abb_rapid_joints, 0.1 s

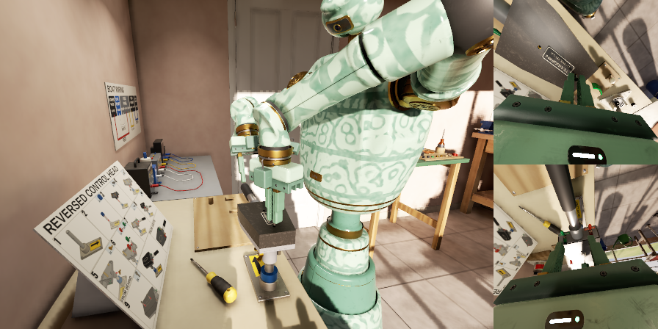R joints 44 21 -49 122 98 -120 34, 367 -7 225, 8 46 -88, -98 17 0, 45. L joints 113 39 -126 116 115 -75 110, 401 186 204, -2 1 -100, -30 95 1, 8. Torso joints 406. Base. Camera 635 599 455, -37 -89 -28, -92 38 -1
T_ROB_R: MoveAbsJ [44.0,20.5,-48.9,122.2,97.8,-119.7,34.5], vmax, fine, tool0;
T_ROB_R: g_MoveTo 45.3;
T_ROB_L: MoveAbsJ [112.9,38.8,-125.9,115.9,115.2,-74.5,109.8], vmax, fine, tool0;
T_ROB_L: g_MoveTo 7.9;
Set_torso [405.9];
Set_base [0.0,0.0,0.0];

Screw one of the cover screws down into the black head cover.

T_ROB_L: MoveAbsJ [112.3,38.1,-126.0,115.5,114.5,-74.3,110.2], vmax, fine, tool0;
T_ROB_L: g_MoveTo 0.1;
